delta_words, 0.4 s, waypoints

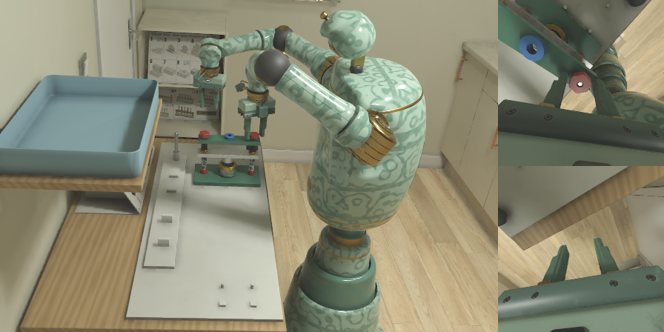R -94 823 1873, 1 100 1, -98 0 21, 42. L 71 787 1584, 0 100 0, 89 0 46, 43. Base. Camera 964, 3 50 87, 100 -7 0

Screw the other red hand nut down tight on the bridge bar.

R right 0 L right 0 ccw 35 B500500500
